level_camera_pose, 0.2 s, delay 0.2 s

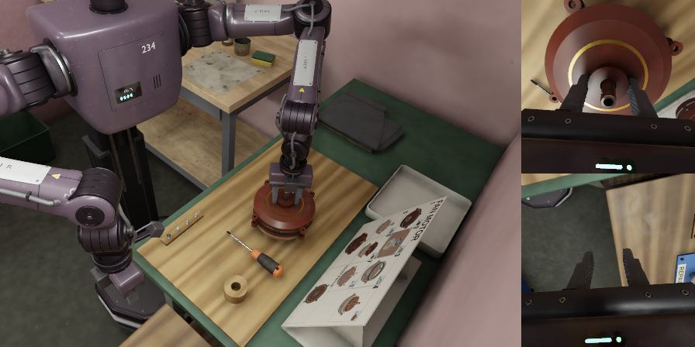R -218 751 367, 0 100 0, 70 0 -71, 39. L 137 809 685, 0 100 0, 100 0 0, 51. Base. Camera 924, 6 72 69, 100 -8 0
R445688342500600500570500429039 L534702421500600500600500500051 B500500500

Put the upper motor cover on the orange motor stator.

L534704421500600500600500500041
